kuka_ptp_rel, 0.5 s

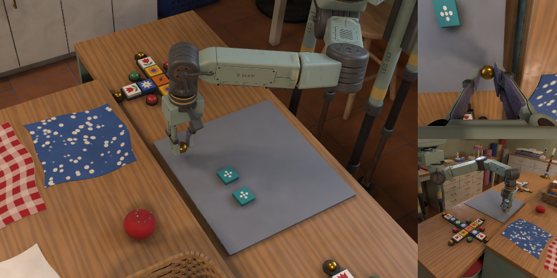R joints -40 107 89 84 73 93 -116, 794 -32 62, 1 0 -100, 95 -32 0, 27. Torso joints 553. Camera 1446 625 1054, -52 -45 -73, -70 72 5

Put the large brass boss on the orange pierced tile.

PTP_REL {A1 5.89, A2 2.18, A3 -2.06, A4 10.96, A5 -2.48, A6 -1.25, A7 -8.52}
GRIP(0.0)
